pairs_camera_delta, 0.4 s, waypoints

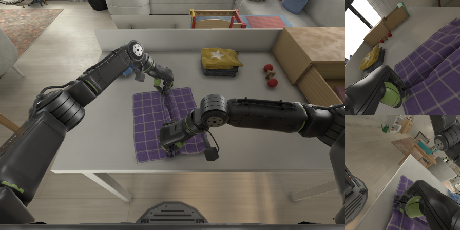R -2 117 547, 0 57 82, -100 3 -3, 0, tips 16 39 125, 22 52 126, 4 47 125, -13 47 122, -27 49 109. L -32 -102 709, 0 58 81, -99 13 -9, 0, tips 17 -32 123, 21 -47 124, 4 -45 124, -12 -47 122, -27 -49 110. Base. Head 0 54. Camera 1377, 0 -59 -81

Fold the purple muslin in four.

R: position x=-3 y=-18 z=-27 rotation rx=-0.3 ry=+0.3 rz=+0.1 thumb thumb_x=+6 thumb_y=+46 thumb_z=-28 index index_x=-4 index_y=-28 index_z=-14 middle middle_x=+2 middle_y=-13 middle_z=-8 ring ring_x=+0 ring_y=+0 ring_z=+0 little little_x=+0 little_y=+0 little_z=+0 | L: position x=-3 y=-19 z=-27 rotation rx=-0.1 ry=+0.0 rz=+0.0 thumb thumb_x=+5 thumb_y=-42 thumb_z=-23 index index_x=-4 index_y=+23 index_z=-13 middle middle_x=+1 middle_y=+10 middle_z=-6 ring ring_x=+0 ring_y=+0 ring_z=+0 little little_x=-1 little_y=-1 little_z=+0 | base forward=+0 left=+0 turn_left=+0.0
